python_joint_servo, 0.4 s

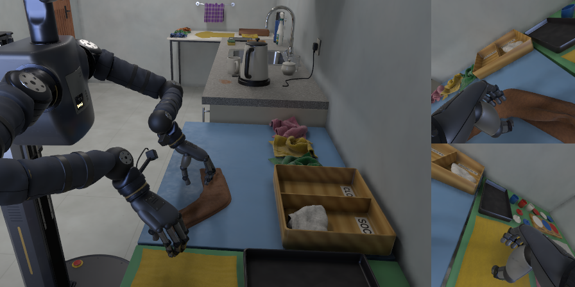R joints 48 86 -74 136 30 -70 94, 409 -355 101, 4 4 -100, 89 -46 2, 53, tips 15 13 124, 21 81 125, 4 81 125, -12 82 121, -27 84 109. L joints 63 15 -89 110 24 -90 96, 470 -52 79, 4 -12 -99, -100 -3 -4, 42, tips 15 -18 124, 21 -75 125, 4 -75 125, -13 -76 121, -28 -78 109. Torso joints 685. Base. Camera 500 -1004 670, 2 90 -43, 100 -2 2
right.servo_j([0.846, 1.497, -1.285, 2.376, 0.522, -1.221, 1.635])
right.gripper.move(0.053)
right.move_thumb(0.015, 0.013, 0.124)
right.move_index(0.021, 0.081, 0.125)
right.move_middle(0.004, 0.081, 0.125)
right.move_ring(-0.012, 0.082, 0.121)
right.move_little(-0.027, 0.084, 0.109)
left.servo_j([1.108, 0.270, -1.556, 1.920, 0.424, -1.572, 1.681])
left.gripper.move(0.042)
left.move_thumb(0.015, -0.018, 0.124)
left.move_index(0.021, -0.075, 0.125)
left.move_middle(0.004, -0.075, 0.125)
left.move_ring(-0.013, -0.076, 0.121)
left.move_little(-0.028, -0.078, 0.109)
torso.move(0.685)
base.move(0.000, 0.000, 0.000)

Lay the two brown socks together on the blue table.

right.servo_j([0.862, 1.605, -1.256, 2.290, 0.652, -0.919, 1.289])
right.gripper.move(0.054)
right.move_middle(0.004, 0.082, 0.125)
left.servo_j([1.062, 0.095, -1.570, 1.839, 0.343, -1.734, 1.825])
left.move_ring(-0.013, -0.077, 0.122)
